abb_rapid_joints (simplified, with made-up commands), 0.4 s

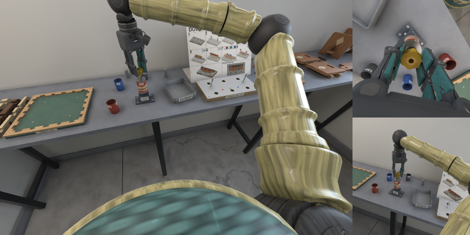R joints 110 28 92 98 110 99 -140, 698 2 174, 0 -1 -100, -53 85 0, 34. Torso joints 466. Camera 127 -21 453, 65 -17 -74, -26 -97 0
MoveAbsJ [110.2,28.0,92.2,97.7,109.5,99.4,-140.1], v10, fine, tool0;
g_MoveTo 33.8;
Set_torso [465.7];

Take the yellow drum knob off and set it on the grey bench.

MoveAbsJ [112.2,27.3,92.8,96.6,111.5,100.6,-137.3], v80, fine, tool0;
g_MoveTo 31.1;
